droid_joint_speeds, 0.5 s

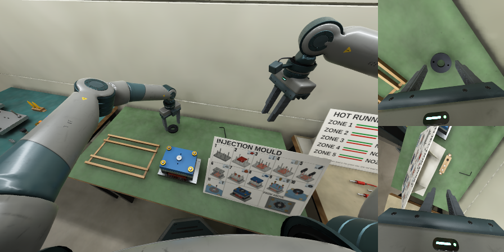R joints 107 67 -89 123 -76 100 -33, 472 -362 1200, 0 0 -100, 100 0 0, 36. L joints 88 6 -119 59 -76 64 -94, 728 46 902, 0 0 -100, 60 -80 0, 92. Torso joints 818. Base. Camera 135 -10 1542, 67 -6 -74, -10 -100 0

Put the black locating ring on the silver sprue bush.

[0.00, 0.00, 0.00, 0.00, 0.00, 0.00, 0.00, 0.72, -0.07, -0.01, 0.00, -0.07, -0.01, -0.03, -0.04, 0.28, 0.000, 0.000, 0.000, 0.000]
